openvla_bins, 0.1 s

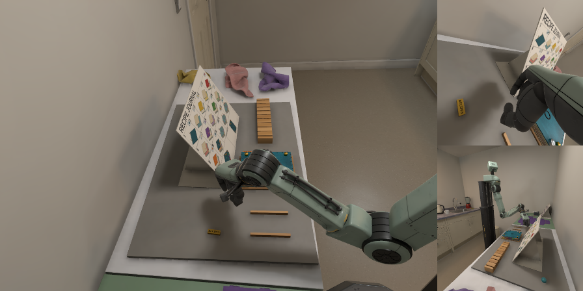R 35 156 912, 7 72 69, -51 -57 65, 13, tips 23 34 129, 23 79 131, 8 52 90, -13 48 79. Base. Camera 817, -8 -74 -67

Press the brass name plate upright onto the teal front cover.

125 136 125 129 138 138 29 128 128 128 128 128 128 128 128 128 128 128 128 128 128 128
